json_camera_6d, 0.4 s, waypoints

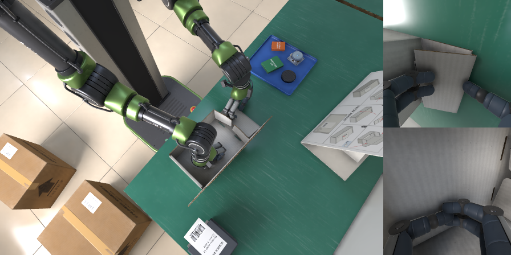R 100 112 850, 51 11 85, 59 -76 -25, 0, tips 0 1 123, 12 2 124, -12 0 127. L 177 -52 880, -4 75 66, 67 -47 58, 41, tips 0 32 128, 12 -26 129, -12 -26 130. Base. Camera 846, -11 -32 -94
{"right": {"position": [0.100, 0.112, 0.850], "rotation": [-0.624, -0.635, 0.455, 0.594, -0.764, -0.252], "gripper": 0.000, "thumb": [0.000, 0.001, 0.123], "index": [0.012, 0.002, 0.124], "middle": [-0.012, 0.000, 0.127]}, "left": {"position": [0.177, -0.052, 0.880], "rotation": [-0.742, -0.464, 0.485, 0.670, -0.468, 0.577], "gripper": 0.041, "thumb": [0.000, 0.032, 0.128], "index": [0.012, -0.026, 0.129], "middle": [-0.012, -0.026, 0.130]}, "base": [0.000, 0.000, 0.000]}

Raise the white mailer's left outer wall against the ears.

{"right": {"position": [0.098, 0.114, 0.856], "rotation": [-0.624, -0.635, 0.455, 0.594, -0.764, -0.253], "gripper": 0.000, "thumb": [0.000, 0.012, 0.116], "index": [0.012, -0.009, 0.122], "middle": [-0.012, -0.010, 0.121]}, "left": {"position": [0.174, -0.054, 0.867], "rotation": [-0.761, -0.462, 0.455, 0.634, -0.381, 0.673], "gripper": 0.038, "thumb": [0.000, 0.030, 0.128], "index": [0.012, -0.026, 0.130], "middle": [-0.012, -0.027, 0.130]}, "base": [0.000, 0.000, 0.000]}
